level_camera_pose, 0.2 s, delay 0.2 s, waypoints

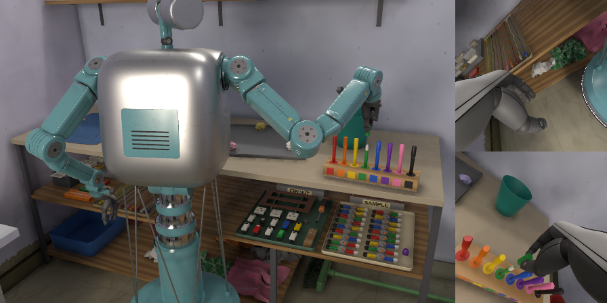R 466 500 1390, -2 100 0, 60 1 80, 2, tips 15 35 124, 16 60 125, 7 45 63. L -516 892 1494, -5 97 -25, -19 -26 -95, 46, tips 15 -16 124, 21 -77 125, 4 -77 125. Base. Camera 1456, -1 38 93, 100 4 0
R617625597498600500560501580002t500500500i500500500m500500500 L371723623495597475481474405046t500500500i500500500m500500500 B500500500

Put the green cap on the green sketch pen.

R617628597498600500562501579001t501509498i502491497 Li500499500m500499500 B500501500
